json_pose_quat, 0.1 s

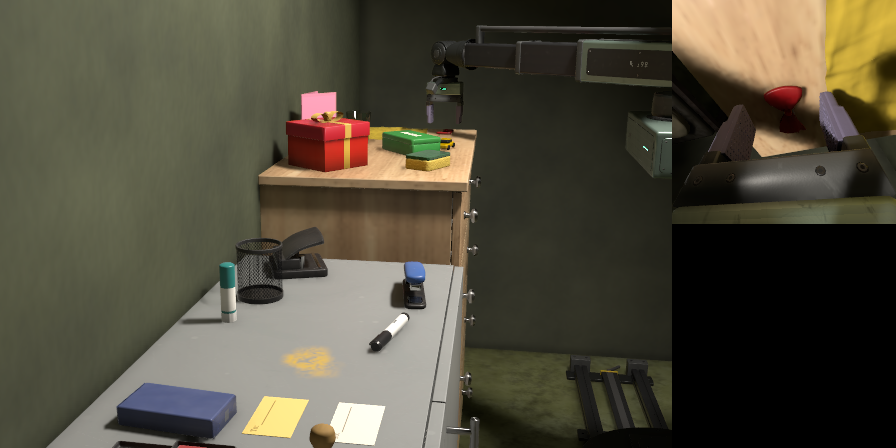R 588 -511 997, -1 0 -100, 99 -13 -1, 70. Base. Camera 452 1840 1286, 18 -95 -25, -98 -19 0
{"arm": {"position": [0.588, -0.511, 0.997], "rotation": [0.004, -0.752, -0.659, 0.002], "gripper": 0.070}, "base": [0.000, 0.000, 0.000]}

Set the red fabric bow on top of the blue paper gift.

{"arm": {"position": [0.587, -0.515, 0.997], "rotation": [0.004, -0.755, -0.655, 0.002]}}
